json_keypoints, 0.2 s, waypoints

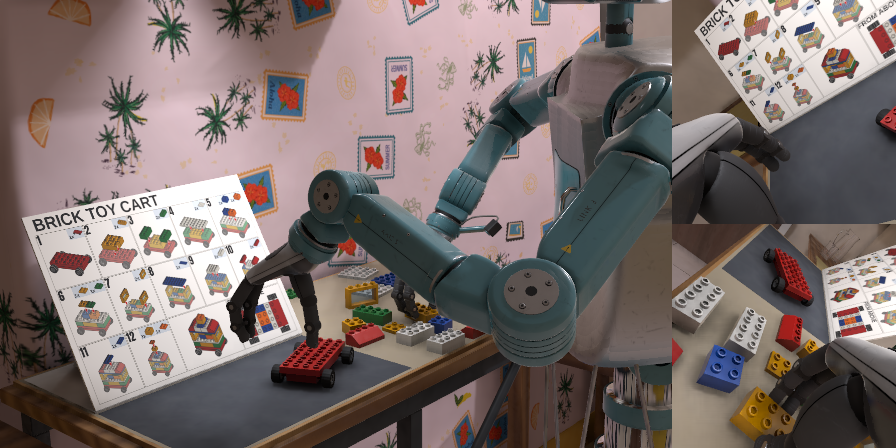R 335 -239 32, 0 0 -100, 82 57 0, 28, tips 15 24 124, 24 67 126, 6 67 126. L 541 200 142, 0 0 -100, -94 34 0, 80, tips 16 1 124, 24 -95 126, 7 -94 125. Base. Camera 398 1428 585, 5 -97 -23, -100 -5 -2
{"right": {"points": [335.5, -239.1, 151.9, 315.6, -252.9, 31.9, 355.3, -225.5, 31.8], "thumb": [15.0, 23.6, 124.4], "index": [23.9, 66.8, 125.5], "middle": [6.0, 66.8, 125.6]}, "left": {"points": [541.1, 200.4, 262.4, 493.8, 217.2, 142.4, 588.1, 183.1, 142.5], "thumb": [15.6, 0.6, 124.5], "index": [24.3, -94.8, 125.8], "middle": [7.0, -94.5, 125.5]}, "base": [0.0, 0.0, 0.000]}

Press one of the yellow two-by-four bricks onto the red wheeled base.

{"right": {"points": [335.7, -239.1, 151.9, 323.1, -247.9, 31.9, 348.3, -230.4, 31.9], "thumb": [18.6, 58.3, 110.8], "index": [21.9, 50.7, 120.0], "middle": [5.6, 51.8, 118.0]}, "left": {"points": [541.0, 200.4, 262.5, 493.7, 217.2, 142.5, 588.1, 183.1, 142.5], "thumb": [15.6, 0.5, 124.5], "index": [24.2, -95.4, 125.8], "middle": [6.9, -95.2, 125.4]}, "base": [-0.1, -0.1, 0.000]}
